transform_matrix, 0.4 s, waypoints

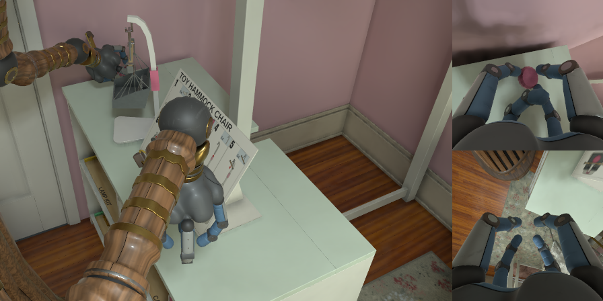R 450 -56 292, -1 0 -100, 99 16 -1, 43, tips 0 -31 178, 31 0 179, 0 31 179, -31 0 179. L 122 903 58, 32 68 -66, 28 59 75, 0, tips 0 37 179, 32 -1 180, 0 26 113, -33 0 181. Base. Camera 512 -660 1038, 1 76 -65, 100 3 5
right matrix: -0.161 0.987 -0.009 0.450 0.987 0.161 0.003 -0.056 0.004 -0.008 -1.000 0.292; gripper: 0.043; thumb: 0.000 -0.031 0.178; index: 0.031 0.000 0.179; middle: 0.000 0.031 0.179; ring: -0.031 0.000 0.179
left matrix: -0.903 0.283 0.322 0.122 0.429 0.593 0.682 0.903 0.002 0.754 -0.657 0.058; gripper: 0.000; thumb: 0.000 0.037 0.179; index: 0.032 -0.001 0.180; middle: 0.000 0.026 0.113; ring: -0.033 0.000 0.181
base: 0.000 0.000 0.000

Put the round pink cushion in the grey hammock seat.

right matrix: -0.161 0.987 -0.009 0.450 0.987 0.161 0.004 -0.056 0.005 -0.008 -1.000 0.292; gripper: 0.042
left matrix: -0.896 0.301 0.327 0.122 0.445 0.594 0.670 0.900 0.008 0.746 -0.666 0.062; index: 0.024 -0.001 0.177; middle: 0.000 0.026 0.114; ring: -0.024 0.000 0.178
